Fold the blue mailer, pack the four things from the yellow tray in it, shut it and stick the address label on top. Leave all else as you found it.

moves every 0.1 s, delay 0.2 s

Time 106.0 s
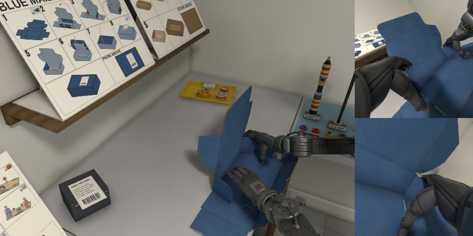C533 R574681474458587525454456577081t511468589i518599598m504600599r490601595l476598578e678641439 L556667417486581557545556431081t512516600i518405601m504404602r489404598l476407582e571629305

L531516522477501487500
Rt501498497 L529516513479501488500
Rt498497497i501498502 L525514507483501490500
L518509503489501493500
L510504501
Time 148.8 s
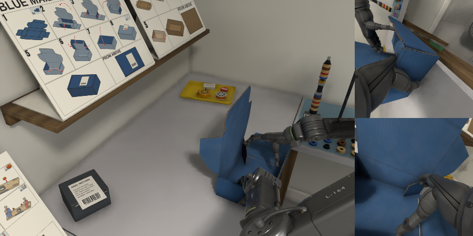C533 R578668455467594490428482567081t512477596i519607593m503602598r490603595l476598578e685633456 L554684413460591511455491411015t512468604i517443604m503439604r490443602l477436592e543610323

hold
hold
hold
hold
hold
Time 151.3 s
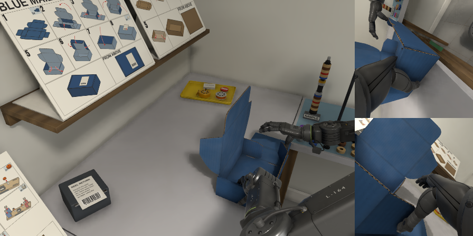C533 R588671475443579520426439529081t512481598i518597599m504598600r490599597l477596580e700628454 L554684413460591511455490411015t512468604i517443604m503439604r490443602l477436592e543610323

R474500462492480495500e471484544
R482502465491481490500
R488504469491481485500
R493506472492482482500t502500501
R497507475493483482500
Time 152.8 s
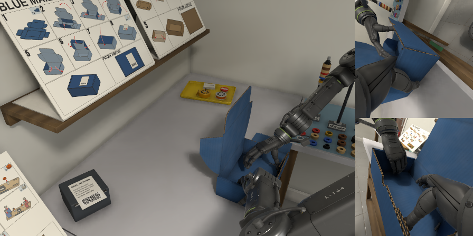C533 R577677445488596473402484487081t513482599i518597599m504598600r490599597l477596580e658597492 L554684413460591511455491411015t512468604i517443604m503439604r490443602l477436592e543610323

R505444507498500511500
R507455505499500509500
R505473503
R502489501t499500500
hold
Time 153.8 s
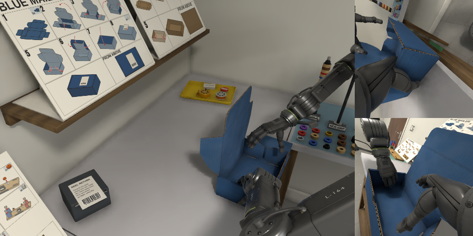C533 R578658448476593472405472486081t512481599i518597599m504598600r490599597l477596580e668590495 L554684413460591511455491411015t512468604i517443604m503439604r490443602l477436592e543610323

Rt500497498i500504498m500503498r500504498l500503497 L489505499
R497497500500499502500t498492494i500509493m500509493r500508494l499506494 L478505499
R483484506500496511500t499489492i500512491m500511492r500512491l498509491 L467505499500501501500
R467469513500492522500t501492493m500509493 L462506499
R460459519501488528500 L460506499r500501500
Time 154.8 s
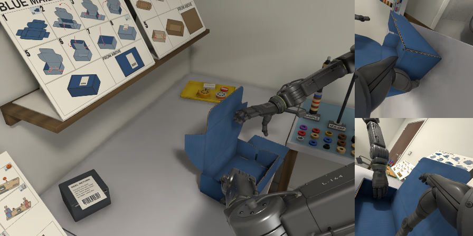C533 R563642456450580467426441467081t513469589i518610590m503611591r490611588l474605570e666591495 L536684414460591512452491413012t512465603i517443604m503439604r490442602l477436592e537602326

R508501541515485501500 L460506498
R516511547516487495500 L461506498499501500500
R524520554517490489500 L459505498499500501500
R532527560518494483500 L459505499500500501500
R541532567518498477500 L467505498504499498500
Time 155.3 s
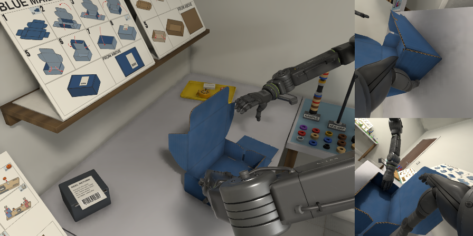C533 R567643473453584473437447443081t513469589i518610590m503611591r490611588l474605569e664583497 L523684414461591513450492414011t512465603i517444604m503439604r490442603l477436592e532592334

R550535571518502472500 L479505496510499493500
R562536574517506467500 L488505493515500490500
R568534572515510466500 L492505491517500489500
R554525555511509473500e504491501 L494505492514500492500i501501500m500501501
R533514533
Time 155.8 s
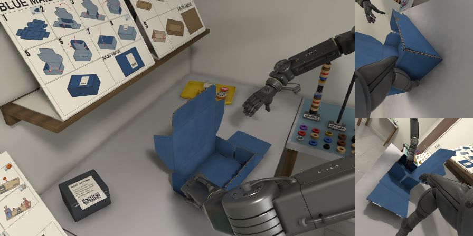C533 R590658504490599495423489438081t513469589i518610590m503611591r490611588l474605569e666575498 L515684414470592526451508413011t513465603i517444605m503439604r490442603l477436592e537602327

L497505496t501496499m500501500
hold
Lm500501500
hold
hold
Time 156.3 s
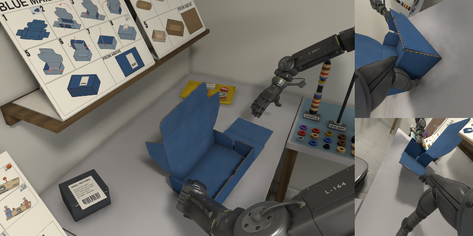C533 R596660510500600499420499440081t513469589i518610590m503611591r490611588l474605569e667574498 L515684413473591531451514414009t513463603i517443605m503440605r490441603l477436592e540607324

hold
R499499498
R499499497
hold
hold
hold
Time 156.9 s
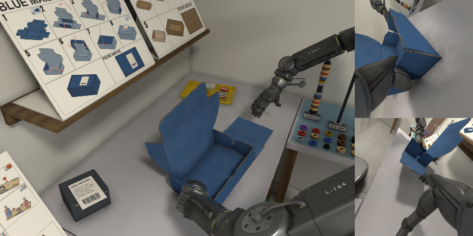C533 R596660509500600499420500440081t513469589i518610590m503611591r490611588l474605569e667574498 L515684413473591531451514414009t513463603i517443605m503440605r490441603l477436592e540607324

R510501488500504499500
R520503478501507499500e530498498
R528505468501510500500
R530508466501510500500
R522523473500508501500
R510537481
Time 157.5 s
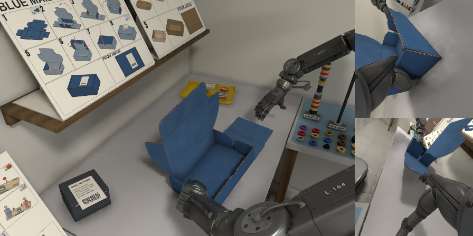C533 R602662503501600500416501446081t513469589i518610590m503611591r490611588l474605569e677573498 L515684413473591531451514414009t513463603i517443605m503440605r490441603l477436592e540607324

R493536479
R480524473 L499504499499500502500
R477514472500499500500 L500505500495500505500
R479509476500498500500 L501505501489500508500
R480495481500496501500 L502505502485500511500
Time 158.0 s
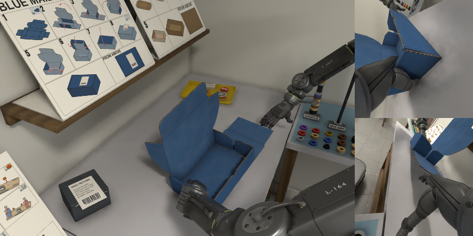C533 R603673494500600500413500451081t513469589i518610590m503611591r490611588l474605569e673577498 L515684413472591530451514414009t513463603i517443605m503440605r490441603l477436592e540607325

R478478482499495501500 L502505502483500512500
R473466480499494502500 L501505501487500509500
R470464477498494502500e488484502 L499505499
R477473482499495502500
R486484488 Lt500496498
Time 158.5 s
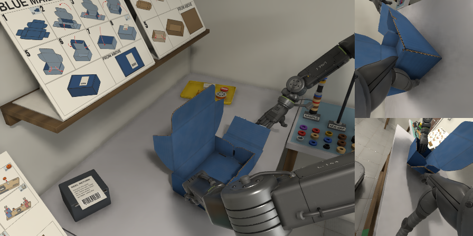C533 R594668486499600499416499446081t513469589i518610590m503610591r490611588l474605569e667574498 L515684414461591515450493413009t513464603i517444604m503440605r490442603l477436592e533593334

Rm500501499
hold
hold
Rm500501499
R498499498t500502502i500496503m500498502r500496503l501498502
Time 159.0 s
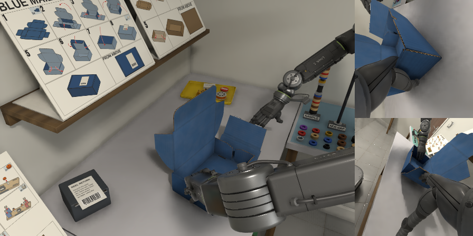C533 R590662483497600498418497443081t513469589i518610590m503610591r490611588l474605569e666573499 L515684414460591514450491414009t513464603i517444604m503440605r490442603l477436592e532593335

R489494491501498502500t500508507i500490508m500492507r500491507l502494507
R478488484502496504500t500511509i500487510m500488509r500487509l502491509
R469484477503494506500t500510507i500486509m500488509r500487509l501492508
R464483474504494508500t500506504i500485508m500487508r500488508l501491508
R458486468504492509500t500504502i500485505m500487505r500488505l500490508
R452491464504491510500t500504503i500487503m500487503r500487502l500490507
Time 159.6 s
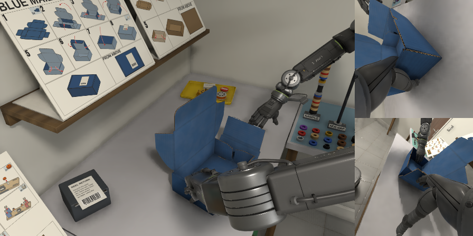C533 R583659478493600500420495440081t513480598i518595601m503597601r490597598l476596579e660571499 L515684414460591513451491413009t513464603i517444604m503440605r490442603l477436592e532593335

R450499462504490510500t500506503m500488501r500488501l500491506
R451507463504490510500t500507504i500495500m500495500r500495500l501491504
R458515469505492509500t500509503m500496500r500495500l500496502
R465522476506493508500t500512503i500498500m500498500l500497501
R472527482507494507500t500512502
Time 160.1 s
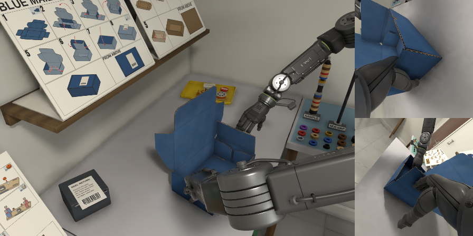C533 R565658465480598504429489430078t512488603i518579605m503579606r490581602l477580590e644573496 L515684414460591513451491413009t513464603i517445604m503440605r490442603l477436592e532592335

R477531487508495506500t500509502i500499500m500497500
R483532490509497505500t501521501i499492500m500493499
R487532493510499504500t502535498i499484499m500489499
R491530495511500503500t502531496m500492499
R494526498511500502500t499485498i501511500m500506501
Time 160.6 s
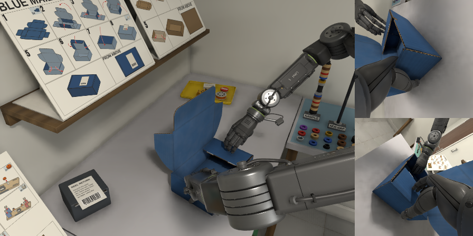C533 R555668459472595511435489424048t513510607i517569606m503573605r490578602l478576591e633581490 L514684414460591513451491413009t513464603i517445604m503440605r490442603l477436592e532592335

R500519503510500501500t500476498i501518500m500509501
R505513509509500501500t500475497i501519499
R507511511507500501500t500490498i501510498
R506515508t500499500i501504499
R502514504t500503501i501500500
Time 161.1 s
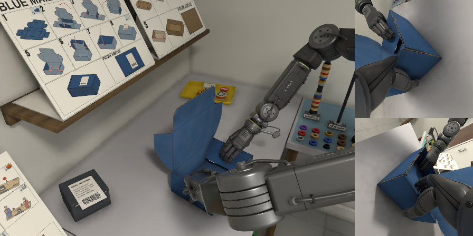C533 R554676460469592523436497423069t513499604i518582605m503578606r490578602l477576591e624578486 L514684414460591513451491413009t513464603i517445604m503440605r490443602l477436592e532592335

Ri500495501
Rt500502500i499493501m500497500
Lt501494498i501499500
Ri499495501m500497500
Ri500495501
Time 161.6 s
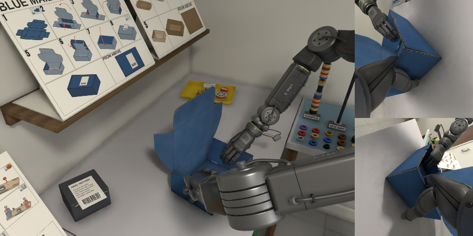C533 R555680462468591525436499423066t513501604i518581605m503578605r490578602l477577591e624580486 L514684414460591513451491413009t513465603i517445604m503440605r490443602l477436592e532592335

hold
Ri500495500
hold
hold
Ri500496500
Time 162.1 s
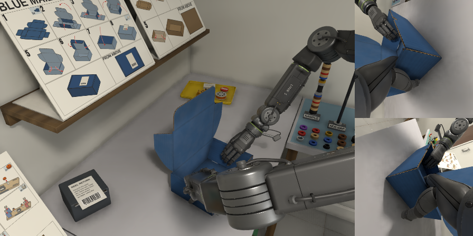C533 R555680462468591525436499423063t513502604i518578605m503577605r490578602l477577591e624580485 L514684414460591512451490413009t513464603i517445604m503440605r490443602l477436592e532592335

Rt500504500i500497500r500496500l500497501
R498500502t500510500i500498500r500491500l500491501
R497500503500499499500t500513500m501500500r500488500l500488501
Rt500512500r500488500l499490499
Rt500511500i500499501r500501500l499491499
Rt500509500m499500500l500490500
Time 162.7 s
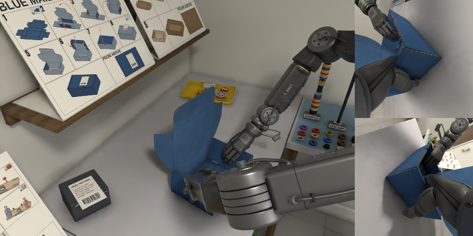C533 R554680462469592525436499423052t513512604i518577605m504576605r490570602l478566592e625581486 L514684414460591512451490413009t513464603i517445604m503440605r490443602l477436592e532592335

Rt500509500m499500500l500499500
Rt500501499i500494500m500498500r500499500l500510500
Rt501513495i499486499m500493499r500498500l500509500
R500500501t503525489i499478498m500489499r500496500l500506500
Rt504530486i499477497m500489498r500495500l500499500
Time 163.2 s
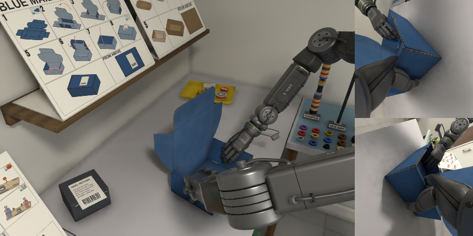C533 R554680462469592525436500423036t513525603i518574605m503574605r490571602l477569592e625582486 L514684414460591512451490413009t513464603i517445604m503440605r490443602l477436592e532592335

Rt502520490r500495499l500499500
Rt503522488i500477495m500490498r500495499l500499500
Rt503523488i500477495m500490499r500495499l500499500
Rt503524487i499477495m500490498
Rt503525486i499477495m500490498
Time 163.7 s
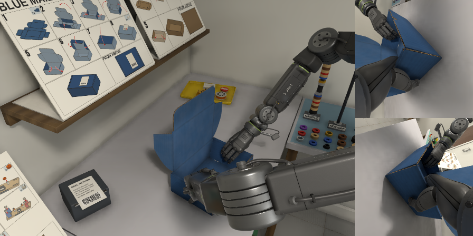C533 R554680463469592525436500423020t514535601i518567605m503566604r490565601l477569592e626582486 L514684414460591513451491413009t513464603i517445604m503440605r490443602l477436592e532592335

Rt503526485r500497500l500499500
Rm501492498r500497500
Rt503525485i499481495m501493499r500496500l500499500
Rt503525485m500494499r500496500l500499500
R498500497t502514492i500493498m500499500r500499500 Lt501495499i500501501r500502499
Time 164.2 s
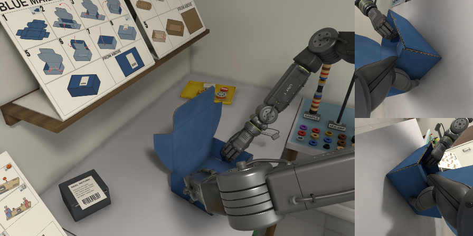C533 R554680463469592525436500423007t514539600i517557604m504559603r490560601l477568592e626582486 L514684414460591513451491413009t513464603i517445604m503440605r490443602l477436592e532592335

R498502496t501501499i501502500m500502500r500502500l500501500
R498503496t500498500i501504500m500504500r500503500
Rt500498500i500505500m500504500r500504500l500502500
Rt500499500i500505501m500504501r500504500l500503500 Lt501494498r500500501
Rt501499500i500504501m500504501r500504500l500504500
